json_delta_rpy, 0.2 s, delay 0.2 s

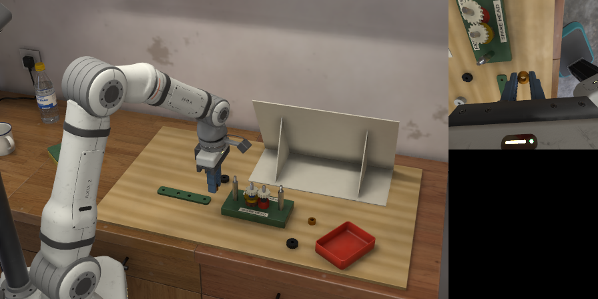R 423 286 137, 0 1 -100, -53 -85 0, 20. Base. Camera 230 -961 1077, 15 82 -55, 98 -19 -2

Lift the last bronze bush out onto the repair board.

{"arm": {"position": {"x": -6.0, "y": -1.8, "z": -37.8}, "grip": 0.14}}
